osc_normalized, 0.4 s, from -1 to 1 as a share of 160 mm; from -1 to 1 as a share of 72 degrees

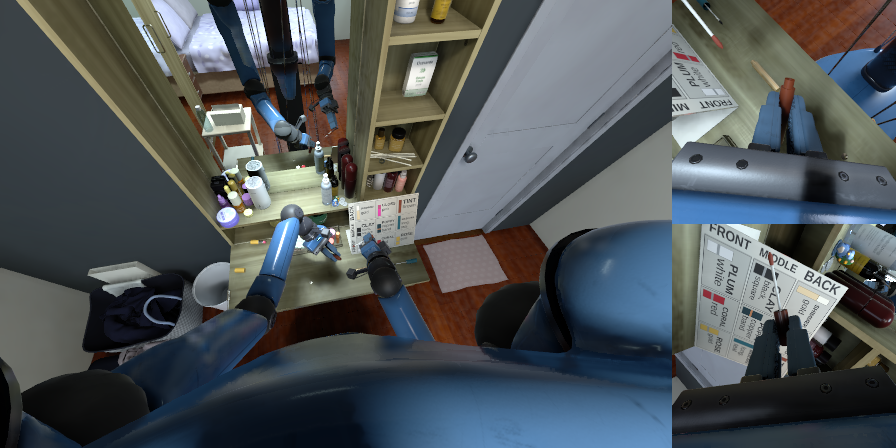R 438 -194 210, 84 -11 -54, 50 56 66, 13. L 437 -72 125, -42 -55 -72, -67 73 -16, 13. Base. Camera 98 -13 893, 52 -10 -85, -19 -98 0

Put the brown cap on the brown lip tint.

[0.000, 0.000, 0.000, 0.000, 0.000, 0.000, 1.00, 0.044, -0.148, 0.063, 0.109, 0.268, 0.247, 1.00, 0.000, 0.000, 0.000]
